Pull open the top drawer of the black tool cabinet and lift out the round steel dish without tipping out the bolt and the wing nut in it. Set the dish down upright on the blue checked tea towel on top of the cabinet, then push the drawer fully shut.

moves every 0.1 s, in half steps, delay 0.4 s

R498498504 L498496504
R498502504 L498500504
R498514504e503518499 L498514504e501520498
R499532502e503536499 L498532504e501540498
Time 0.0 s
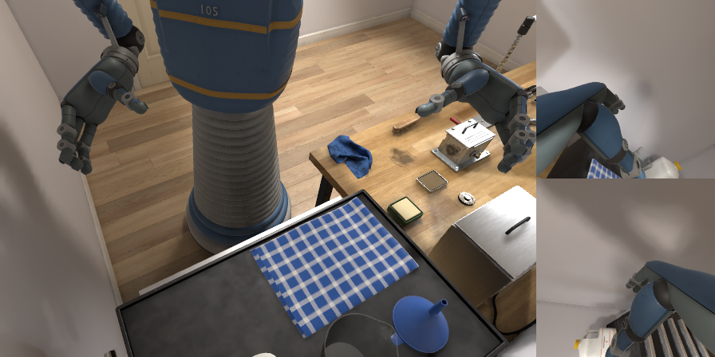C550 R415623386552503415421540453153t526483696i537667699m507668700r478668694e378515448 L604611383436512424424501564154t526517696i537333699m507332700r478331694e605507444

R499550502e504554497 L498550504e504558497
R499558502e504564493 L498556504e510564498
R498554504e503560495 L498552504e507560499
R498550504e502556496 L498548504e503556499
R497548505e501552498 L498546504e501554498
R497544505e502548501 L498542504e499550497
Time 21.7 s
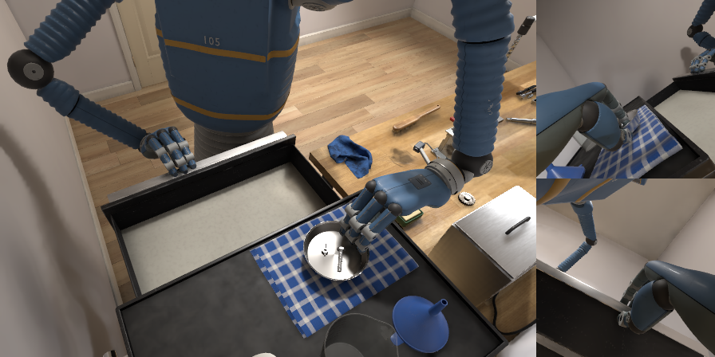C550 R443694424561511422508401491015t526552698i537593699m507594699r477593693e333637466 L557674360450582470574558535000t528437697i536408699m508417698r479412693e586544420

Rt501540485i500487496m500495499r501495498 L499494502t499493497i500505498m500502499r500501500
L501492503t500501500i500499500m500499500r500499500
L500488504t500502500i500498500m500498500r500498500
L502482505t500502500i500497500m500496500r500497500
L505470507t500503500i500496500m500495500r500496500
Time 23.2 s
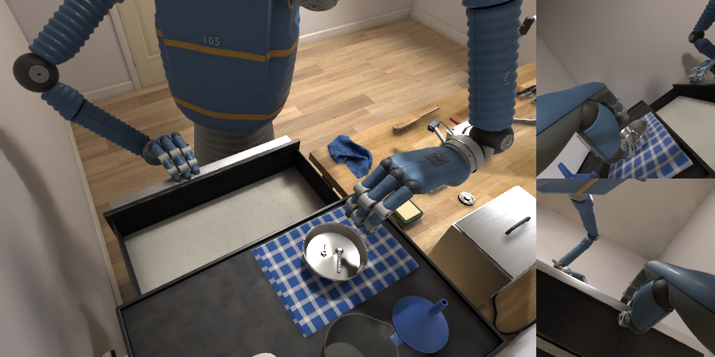C550 R449694414562507422505400495014t526554698i537594699m507595700r478593693e341640462 L564655363452582470574557535060t526467698i537382700m507383699r478382694e585528429

R561498394499502497500i499485495m501492497e579524481
R562498392499504497500e583526485
R561498394499502497500
R560500396499504497500
R557498403499504497500t503533487i500484494
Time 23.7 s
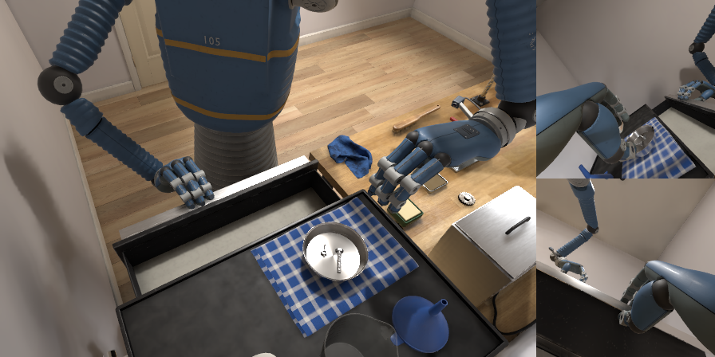C550 R461695393563498423500400502012t526556697i537594699m506595701r478594693e356645457 L572644367452582470574557535060t526468698i537382700m507383699r478382694e584522434

R550498417499504497500
R540498433
R528496452i499483494m500491496
R521496466504504500500
R515496474
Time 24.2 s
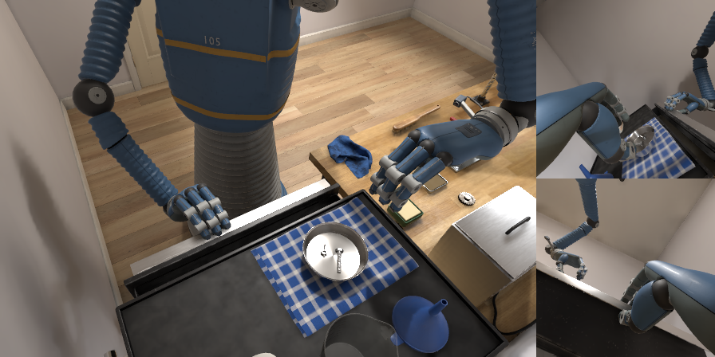C550 R476695368563491423495400508011t526558696i537595700m507595701r478595694e383654455 L572643367451582470574557535060t526468698i537382700m507383699r478382694e584522434

R513496478
R506496487
hold
hold
hold
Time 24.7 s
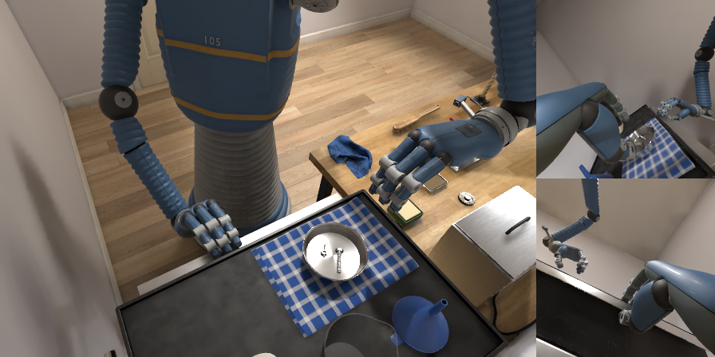C550 R482695357562490422494400508010t526559696i537595700m506595701r478595694e393657456 L572643367451582470574557535060t526468698i537382700m507383699r478382694e584522434

hold
R497498501t501516495i500492497m500495499r500496499
R497500501t500499500i500499500m500499500r500499500
R496504503t500498500i500501500m500502500r500502500
R495506506t500497500i500503500m500503500r500503500
R488506521t500496500i500503500m500504500r500504499
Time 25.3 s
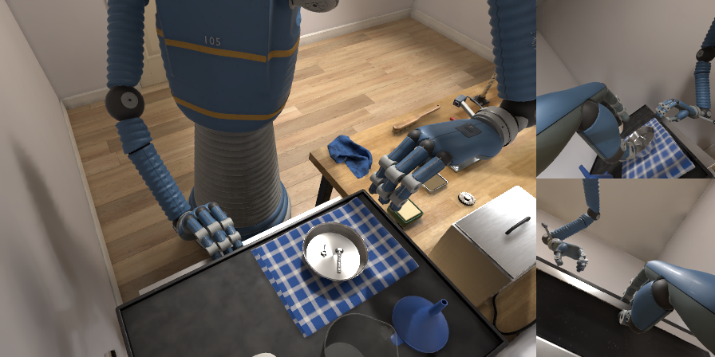C550 R483695356562490422494401509011t526558696i537595699m506595700r478595694e395658457 L572643367451582470574557535060t526468698i537382700m507383699r478382694e584522434

R476504539t500491500i500507499m500508499r500506499
R463500562t501483501i499516499m501512498r501511499
R455494578t501476502i499520499m501522499r501519499e421484497
R449484589t501480501i500520500m501520500r500518500e411480499
R448478592i500510500m500511500r499514500 L498496504
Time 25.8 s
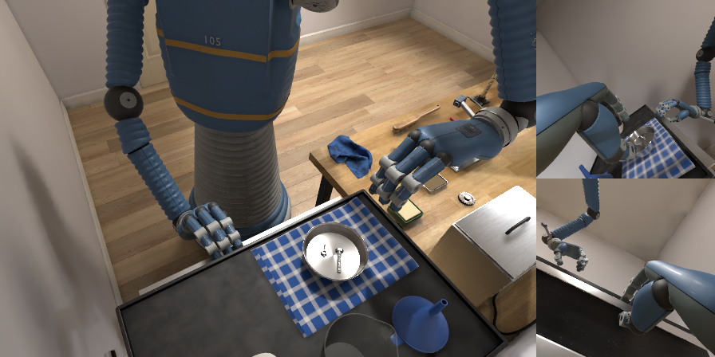C550 R482696358561491421495400507023t526553696i538601700m506602700r478601694e392657457 L572643367451582470574557535060t526468698i537382700m507383699r478382694e584522434

R454478580t500495500i500503501r499506500
R465482561m500499500
R480490535i500499500
hold
R496496507
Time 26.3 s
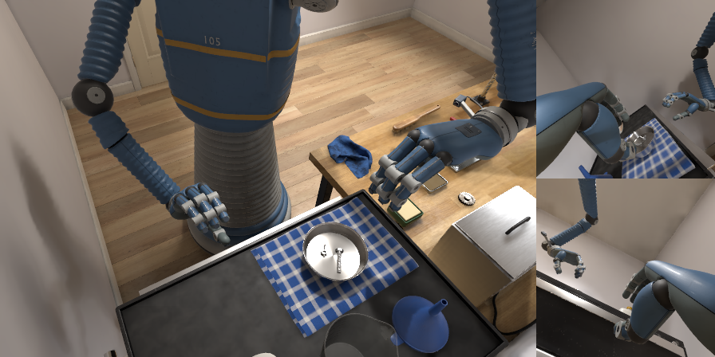C550 R472694375560493421495400505070t527528698i537624699m507624699r478624693e371651455 L572643367451582470574557535060t526468698i537382700m507383699r478382694e584522434

L498496504
hold
hold
hold
hold
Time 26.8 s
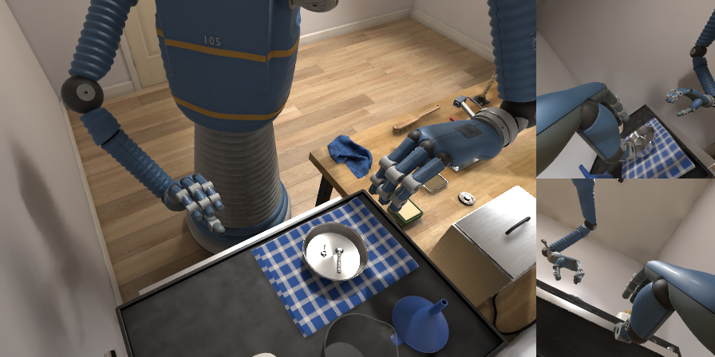C550 R469693379562492422495400507070t526527698i537623699m507623699r478624693e368650455 L572643367451582470574557535060t526468698i537382700m507383699r478382694e584522434

hold
hold
hold
hold
hold
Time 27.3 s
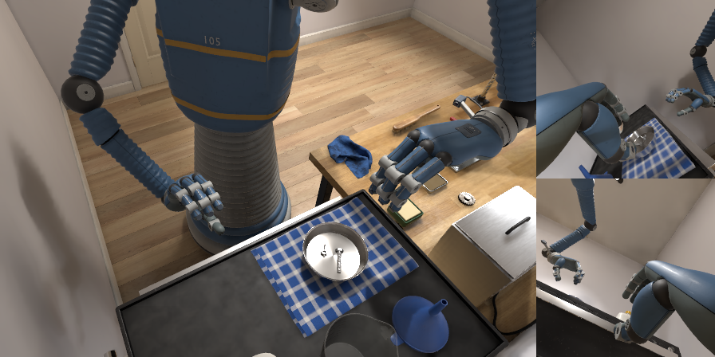C550 R469693379562491422495400507070t526527698i537623699m507623699r478624693e368650455 L572643367451582470574557535060t526468698i537382700m507383699r478382694e584522434

hold
hold
hold
hold
hold
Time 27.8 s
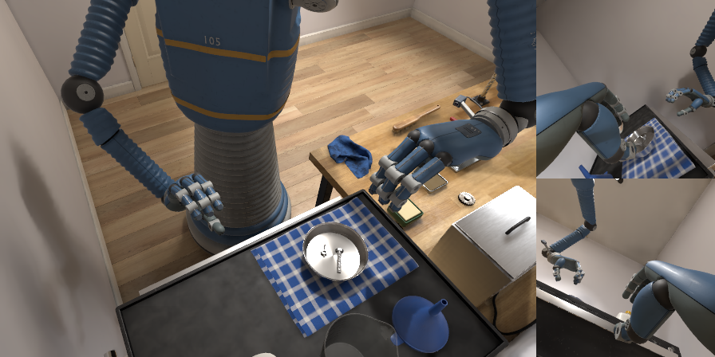C550 R469693379562491422495400507070t526527698i537623699m507623699r478624693e368650455 L572643367451582470574557535060t526468698i537382700m507383699r478382694e584522434

done
